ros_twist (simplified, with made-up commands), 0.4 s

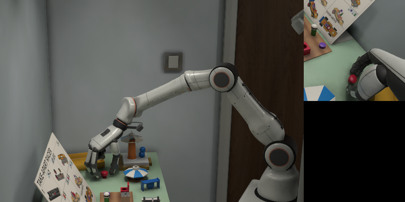R 733 180 786, -1 1 -100, 62 79 1, 40, tips 21 36 176, 34 97 178, 8 97 178, -14 58 89, -31 56 80. Camera -198 1708 1581, 41 -87 -26, -90 -43 1

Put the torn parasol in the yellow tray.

twist: {linear: {x: -0.002, y: -0.010, z: 0.110}, angular: {x: 0.02, y: -0.04, z: -0.02}}
gripper: {position: 0.040}
thumb: {thumb_x: 0.000, thumb_y: 0.000, thumb_z: 0.000}
index: {index_x: 0.000, index_y: 0.000, index_z: 0.000}
middle: {middle_x: 0.000, middle_y: 0.000, middle_z: 0.000}
ring: {ring_x: 0.000, ring_y: 0.000, ring_z: 0.006}
little: {little_x: 0.003, little_y: -0.001, little_z: 0.004}
